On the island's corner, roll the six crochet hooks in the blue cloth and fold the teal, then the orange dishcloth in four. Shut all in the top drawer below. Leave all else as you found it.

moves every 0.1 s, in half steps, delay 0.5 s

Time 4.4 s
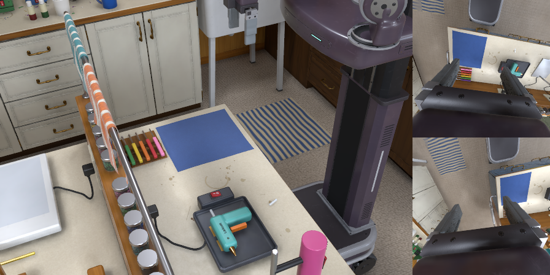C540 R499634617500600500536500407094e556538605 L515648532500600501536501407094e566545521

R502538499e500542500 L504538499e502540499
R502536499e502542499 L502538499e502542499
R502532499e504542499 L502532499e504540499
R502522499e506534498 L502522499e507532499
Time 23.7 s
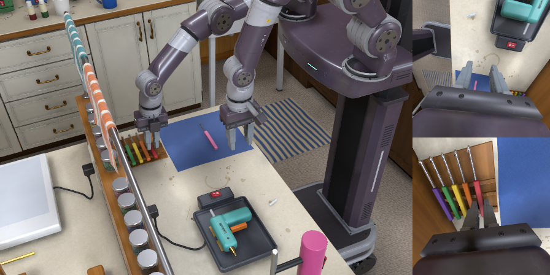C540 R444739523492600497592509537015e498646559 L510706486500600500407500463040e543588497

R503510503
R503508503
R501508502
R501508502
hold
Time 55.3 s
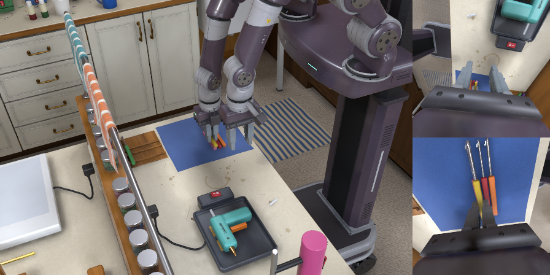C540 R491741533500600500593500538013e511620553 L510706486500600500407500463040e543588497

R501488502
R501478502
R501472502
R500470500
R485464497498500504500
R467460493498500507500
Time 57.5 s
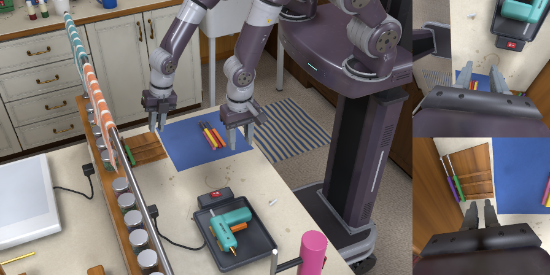C540 R445720521478597491590524536018e501623559 L510706486500600500407500463040e543588497

hold
hold
hold
hold
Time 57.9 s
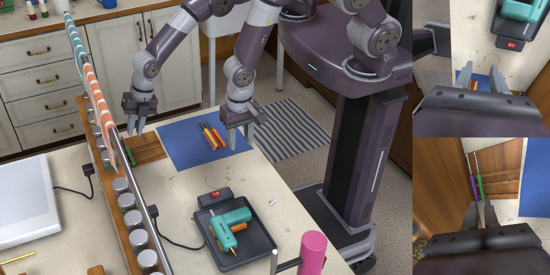C540 R430719517471595488588532535018e498635559 L510706486500600500407500463040e543588497

hold
R503498503
hold
hold
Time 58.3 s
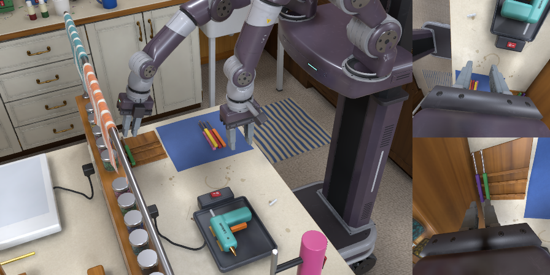C540 R429720516470595488588533535018e498636559 L510706486500600500407500463040e543588497

hold
R504504502 L501502502
R504516502e500522500 L501516502e497520500
R501532502e500538500 L501532502e499536498
R501544502e499552498 L501544502e496548498
R501548502e500554500 L500548500e493548498
R501542502e500548500 L503544500e496546498
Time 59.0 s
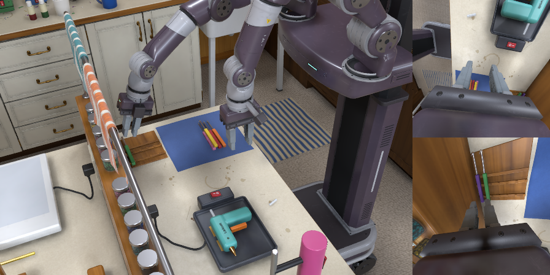C540 R429720516470595488588533535018e498636559 L510706486500600500407500463040e543588497

R504540502e500546500 L503540500e499542498
R504534502e500542500 L503534503e500540500
R503524500e500534500 L501524502e505534503
R501508502
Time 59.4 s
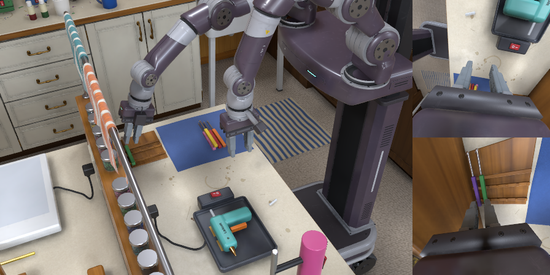C540 R429729516470595488588533535018e498645559 L510716486500600500407501463040e542597496

hold
hold
hold
L501500502
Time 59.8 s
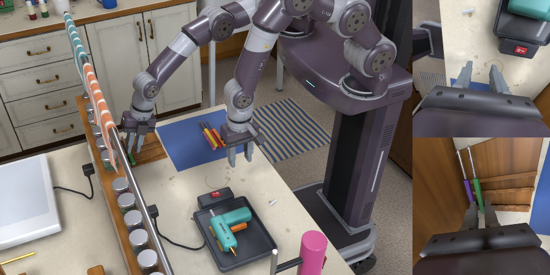C540 R429737516470595488588533535018e498653559 L510723486500600500407501463040e543605497

R501500502
R501504502
R500508500
R498510501
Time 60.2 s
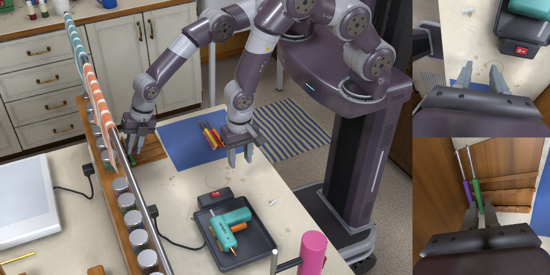C540 R429737516470595488588533535018e498653559 L510723486500600500407500463040e543606497

R498510501
hold
hold
hold
R503498500
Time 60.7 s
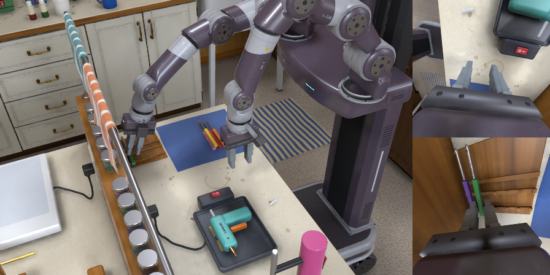C540 R429738516470595488588533535018e498655559 L510723486500600500407500463040e543606497

hold
hold
hold
R501500502
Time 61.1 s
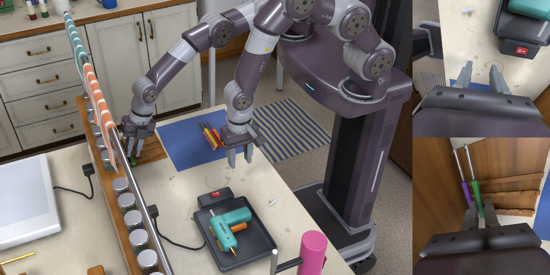C540 R428740516470595488588532535018e498657559 L510724486500600500407500463040e543606497

R501502502
R501504502
R501506502
R501506502
R501504502
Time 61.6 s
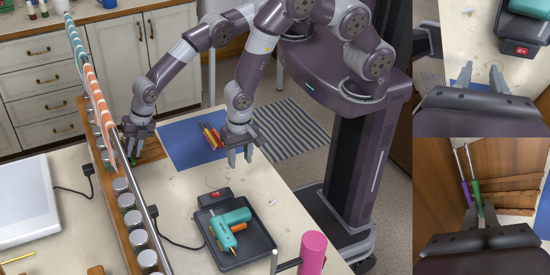C540 R428740516470595488588533535018e498658559 L510724486500600500407500463040e543606497

R501508502
hold
R505498503
hold
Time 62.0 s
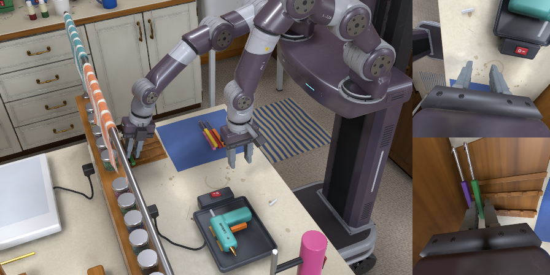C540 R428741516470594488588533535018e498660559 L510723486500600500407500463040e543606497

hold
hold
hold
hold
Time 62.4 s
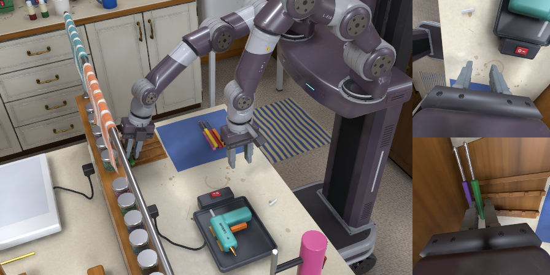C540 R427741516469594487588533535018e498660559 L510724486500600500407500463040e543606497

hold
hold
R503498503
hold
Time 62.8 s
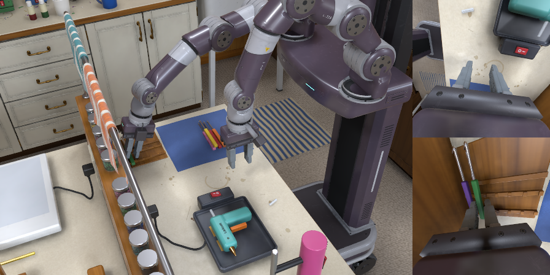C540 R427741516470594488588533535018e498660559 L510724486500600500407500463040e543606497

R498498501
hold
R498500501
R501502502
hold
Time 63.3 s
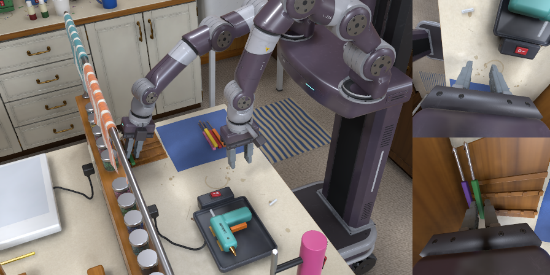C540 R428741516470595488588533535018e498659559 L510724486500600500407500463040e543606497

R505504503
hold
R508504504502500499500
R509504505
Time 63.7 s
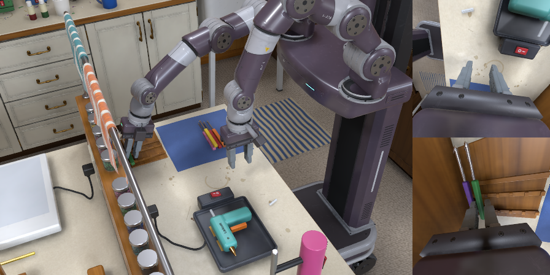C540 R427741516470595488588533535018e498661559 L510724486500600500407500463040e543606497

R501498502500500500500
hold
hold
hold
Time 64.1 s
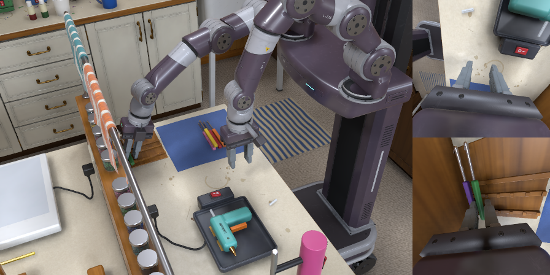C540 R427741516469594487587533535019e498661559 L510724486500600500407500463040e543606497

hold
hold
hold
R504498502
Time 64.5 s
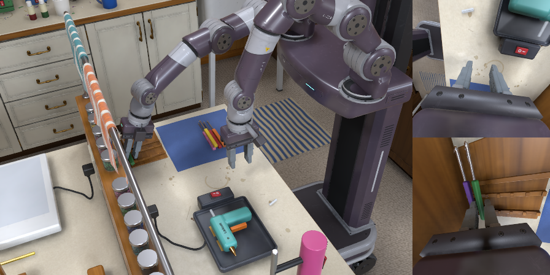C540 R426741516469594488587533535018e498662559 L510724486500600500407500463040e543606497

hold
R505498503
R507500505
R508500504
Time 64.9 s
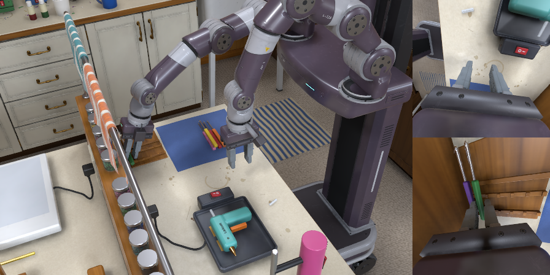C540 R426741516469594488588533535018e498662559 L510723486500600500407500463040e543606497

R507500505
R507500505
R505502503
hold
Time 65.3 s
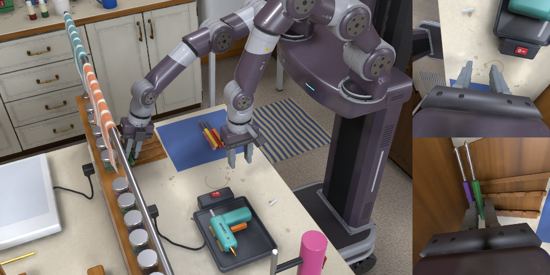C540 R427741516469594488587533535018e498660559 L510724486500600500407500463040e543606497

R503504503
R503506503
hold
R503498503
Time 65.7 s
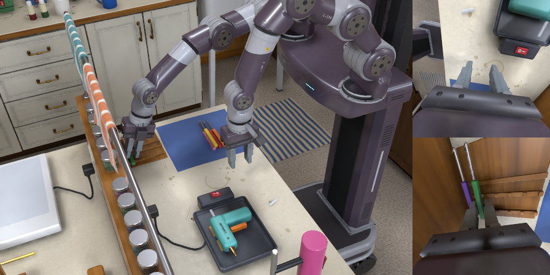C540 R428741516469594487587533535018e498659559 L510724486500600500407500463040e543606497

hold
hold
hold
hold
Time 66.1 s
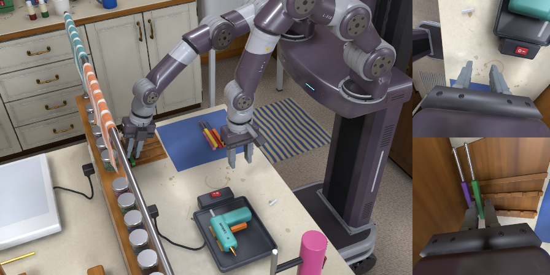C540 R428741516469594487587534535018e498659559 L510723486500600500407500463040e543606497

hold
hold
R505500503
R508500504
